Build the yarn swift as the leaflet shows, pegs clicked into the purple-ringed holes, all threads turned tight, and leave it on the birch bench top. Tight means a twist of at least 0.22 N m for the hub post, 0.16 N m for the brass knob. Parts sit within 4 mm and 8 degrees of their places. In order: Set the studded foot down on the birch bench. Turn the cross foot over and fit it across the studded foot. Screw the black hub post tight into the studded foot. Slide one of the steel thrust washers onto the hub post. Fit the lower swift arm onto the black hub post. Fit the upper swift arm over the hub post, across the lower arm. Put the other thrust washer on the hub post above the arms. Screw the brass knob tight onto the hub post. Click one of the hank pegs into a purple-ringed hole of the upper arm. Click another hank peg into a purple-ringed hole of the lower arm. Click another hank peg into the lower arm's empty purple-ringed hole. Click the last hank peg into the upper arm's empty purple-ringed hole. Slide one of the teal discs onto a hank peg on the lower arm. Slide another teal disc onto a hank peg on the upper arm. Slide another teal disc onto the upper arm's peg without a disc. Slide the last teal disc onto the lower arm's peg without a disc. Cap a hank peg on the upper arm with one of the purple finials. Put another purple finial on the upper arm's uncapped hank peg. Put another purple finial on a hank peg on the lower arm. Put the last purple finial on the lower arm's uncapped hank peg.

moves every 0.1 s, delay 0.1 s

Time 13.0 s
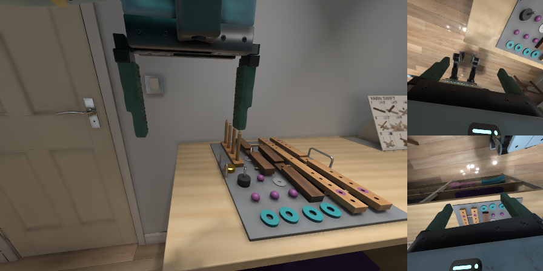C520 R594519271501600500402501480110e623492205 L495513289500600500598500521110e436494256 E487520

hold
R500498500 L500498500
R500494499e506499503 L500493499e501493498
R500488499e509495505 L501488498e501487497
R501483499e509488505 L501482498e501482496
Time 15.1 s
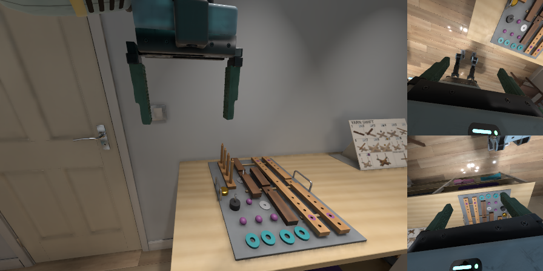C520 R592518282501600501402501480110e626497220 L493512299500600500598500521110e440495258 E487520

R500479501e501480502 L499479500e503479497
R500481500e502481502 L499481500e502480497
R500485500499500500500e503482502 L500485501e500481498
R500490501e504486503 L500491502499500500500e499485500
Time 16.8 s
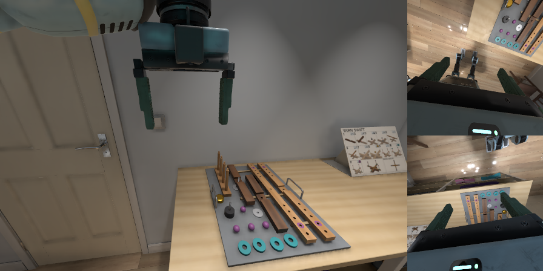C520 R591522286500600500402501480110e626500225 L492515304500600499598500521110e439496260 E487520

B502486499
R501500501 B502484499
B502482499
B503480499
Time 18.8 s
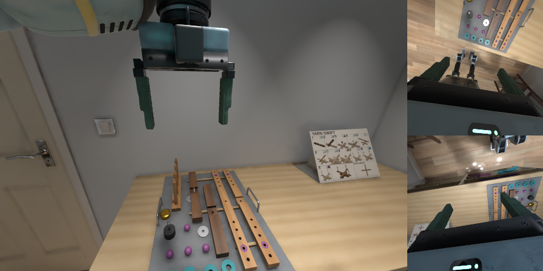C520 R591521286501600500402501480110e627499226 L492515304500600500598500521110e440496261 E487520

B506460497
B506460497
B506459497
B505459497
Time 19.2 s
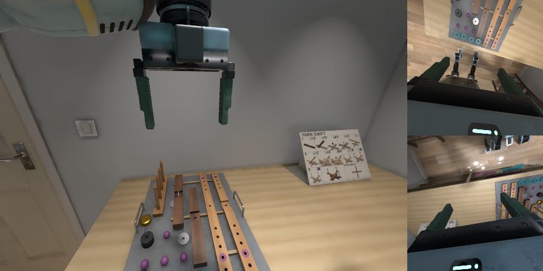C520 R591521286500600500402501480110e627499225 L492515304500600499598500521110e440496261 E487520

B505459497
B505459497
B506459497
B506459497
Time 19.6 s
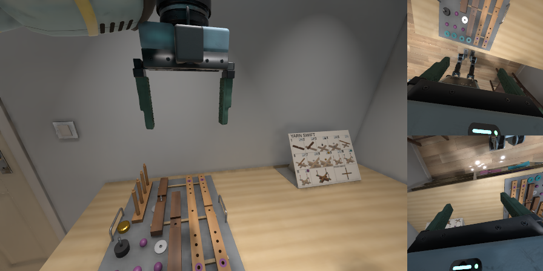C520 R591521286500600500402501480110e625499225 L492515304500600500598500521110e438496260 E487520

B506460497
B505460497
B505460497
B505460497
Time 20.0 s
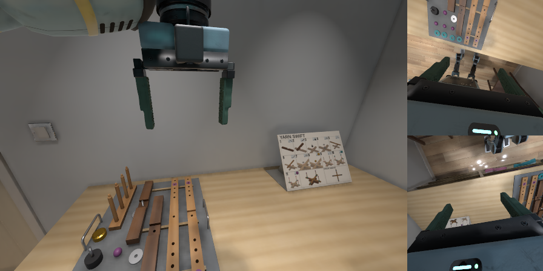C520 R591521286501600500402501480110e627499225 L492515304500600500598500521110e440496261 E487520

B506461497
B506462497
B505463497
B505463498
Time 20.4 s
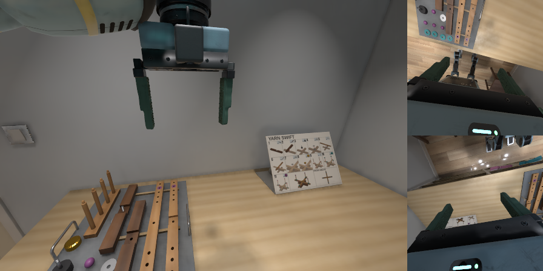C520 R591521286500600500402501480110e625499225 L492515304500600499598500521110e438496260 E487520

B505464498
B505465497
B504467497
B504468498
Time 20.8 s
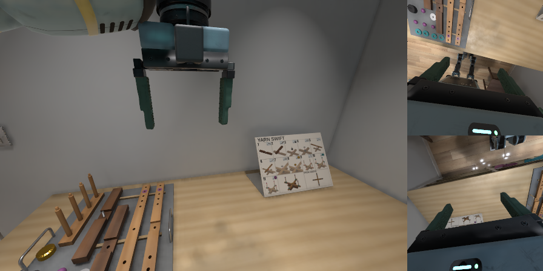C520 R591522286500600500402500480110e627499225 L492515304500600499598500521110e440496260 E487520

B504469498
B504470498
B504472498
B504473498
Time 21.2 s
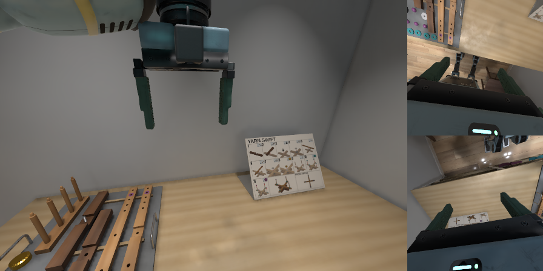C520 R591522286500600500402500480110e627499225 L492515304500600499598500521110e440496261 E487520

B504475498
B503477498
B503478498
B503479499
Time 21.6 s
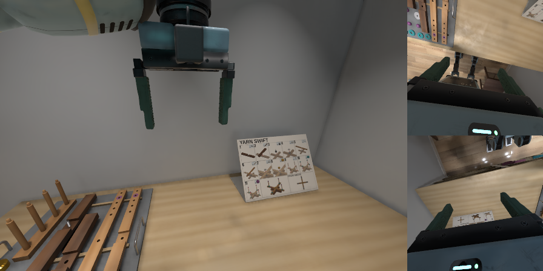C520 R591521286500600500402500480110e626499225 L492515304500600499598500521110e439496260 E487520

B502481499
B502484499
B502486499
B502487499
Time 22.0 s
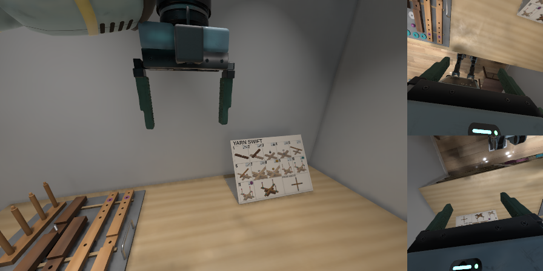C520 R591522286500600500402500480110e626499225 L492515304500600500598500521110e439496260 E487520

B502489499
B501491499
B501493499
B501495500
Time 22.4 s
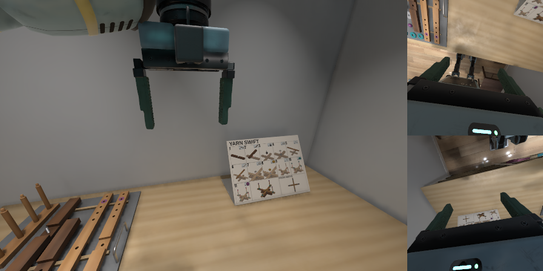C520 R591522286500600500402500480110e626499225 L492515304500600499598500521110e439496260 E487520

B500497500
hold
hold
hold
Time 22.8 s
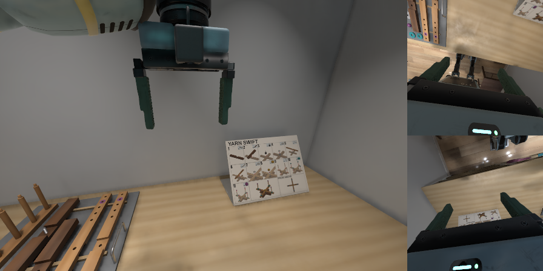C520 R591521286500600500402500480110e627499225 L492515304500600499598500521110e440496261 E487520

hold
hold
hold
hold
hold
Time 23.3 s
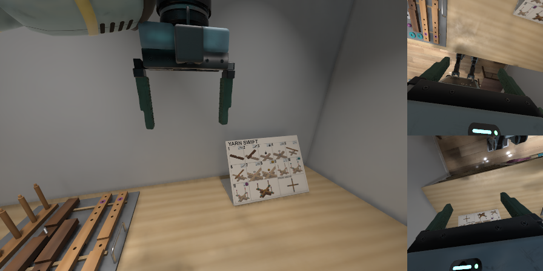C520 R591521286500600500402501480110e627499225 L492515304500600500598500521110e440496261 E487520

E509507
E532528
E563554
E587575
E591579
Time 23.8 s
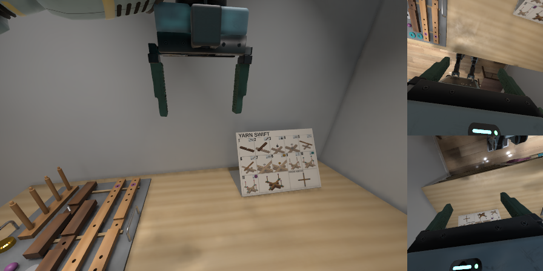C528 R599518272501600500400501495110e625496206 L505512304500600499600500506110e446493270 E496528

E573563
hold
hold
hold
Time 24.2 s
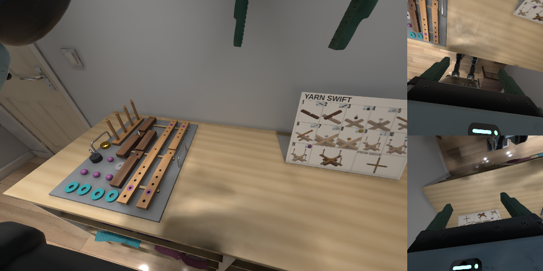C542 R608512244501600500403501523110e615490173 L527506301500600499597500478110e461487285 E513542

hold
hold
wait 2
R500514503503500504500 L494506504500500500460
R499530505507500508500 L486512510500500500460
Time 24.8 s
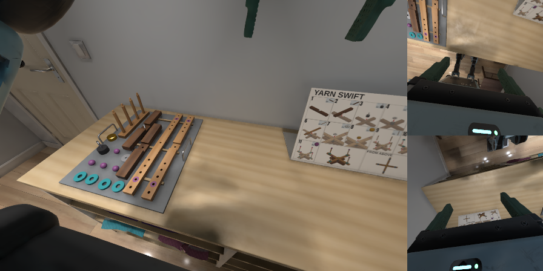C543 R609512242501600500403501526110e614490171 L528506301500600499597500476110e462487286 E514543

R499542507510500511500 L479519516500500500460
R499545508511500512500 L474523519
R498543509511500511500e527560495 L472524519
R497537509509499510500e512541490 L475521517500500500460
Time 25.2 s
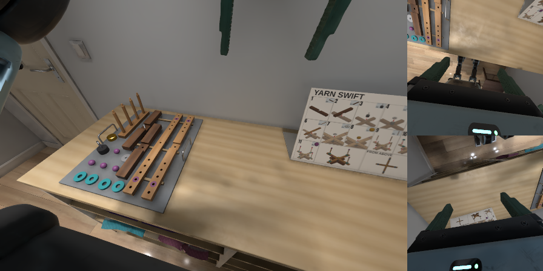C543 R609530245484597516405480524110e628515167 L518514308500600500597500475096e448492295 E514543

R497532508508499509500e497517481 L477519515500500500467
R497532510508500508500e491503479 L476520516
R495535522505500506500e501504499 L470526521
R494534532 L468528523e467515510
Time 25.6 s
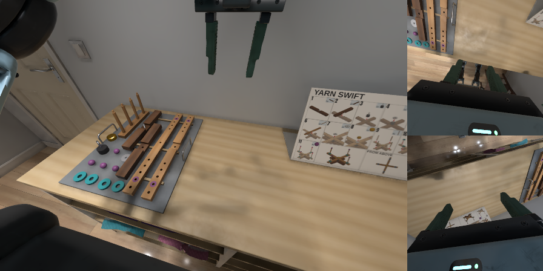C543 R608545249472592528408466520110e627520163 L508524316500600500597500476056e436497301 E514543

R495522528499500500500 L476522519
R497508516498500498500 L487511510
R498502509497500497500 L493506503
R499501509497501497500 L493505503
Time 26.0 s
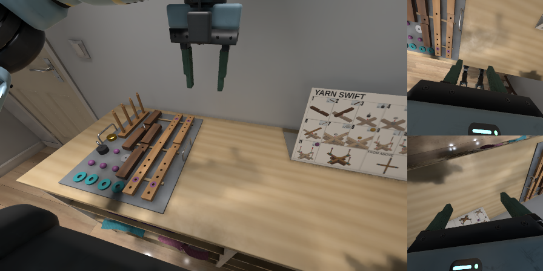C543 R606553258471592526408466520110e632524170 L499531321500600499597500475056e429500302 E514543

R499501511498501497500e508510521 L493507506
R499501511498500498500e504500516 L493507507
R498501509497500498500e499484511 L492506505
R498502509497500497500e496474507 L492506504
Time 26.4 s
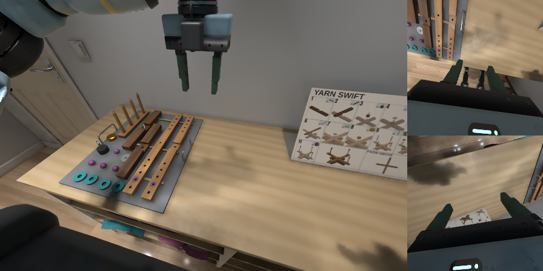C543 R605553263475594523407470522110e636528180 L496534324500600500597500475056e426502303 E514543

R498501510497500497500 L492507505
R498501511497500498500 L492507506
R497501517496500496500 L488511509
R495501526494500494500 L482516513
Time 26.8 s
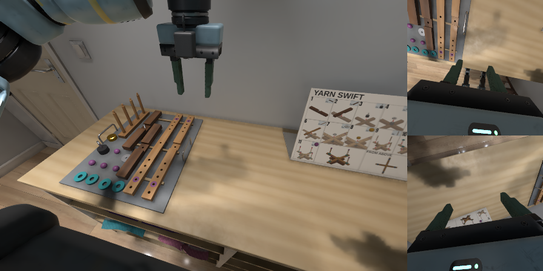C543 R604554268479596517406476524110e632511186 L492538327500600500597500475056e421505304 E514543

R493501532492500492500 L477520517
R492502538491501491500 L472524520
R491502546489500489500 L467529523e474517500
R490502552487500487500e467479578 L463532526e472518498
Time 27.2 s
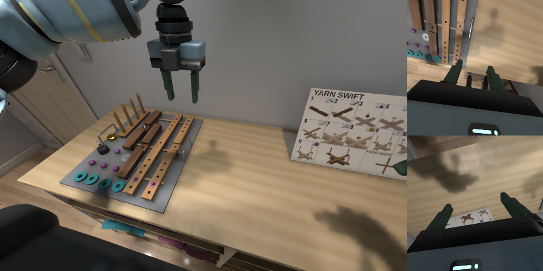C543 R601555281490599507404488525110e624494202 L484545333500600500597500476056e415511305 E514543

R489501555487500487500e472501582 L461534528e473520498
R491501545489500489500e479512565 L469528523
R495502527494500493500e486511539 L482516512
R498501514497500496500e494509521 L492506505
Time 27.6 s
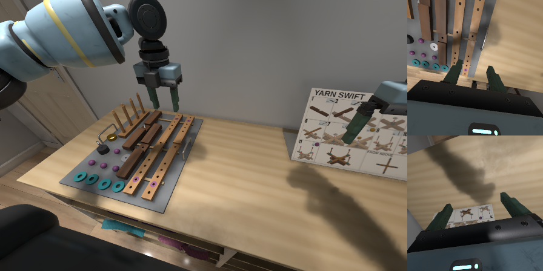C543 R597555303507599487404510525110e612491234 L468559343500600499597499475056e404518304 E514543

R499500509498500497500e498511516 L495504503501501500500
R498500511498499497500e501516517 L494505504
R498501513497499497500e502521519 L493507505
R498499513497500497500e502524520 L493505505
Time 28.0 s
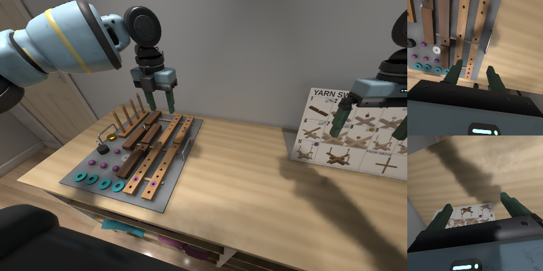C543 R595556309512598483404516524110e610497243 L465562346500600500597500475056e401520304 E514543

R498500511497500497500e503529521 L493506504
R497500511498499497500e503534522 L494506504
R498501510498500497500e503541522 L494506505
R500502506e502532516 L493507505
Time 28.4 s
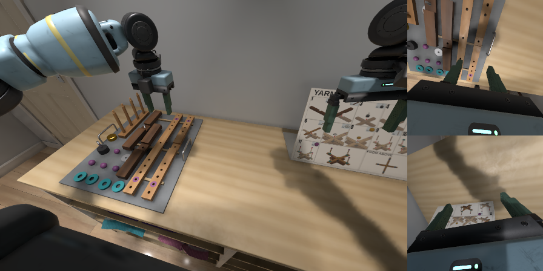C543 R594556314517596479405522522110e611513255 L462565348500600500597500475056e400522304 E514543

L493505505
L496502503
R500500499500500500500 L499501500
R500500500
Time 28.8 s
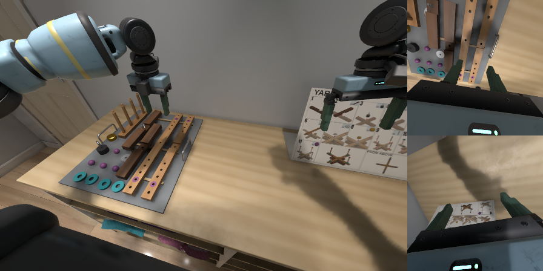C543 R594556315518596478405523523110e612517256 L459566350500600500597500475056e399523304 E514543

hold
hold
hold
R501499499
R503497499500500499500
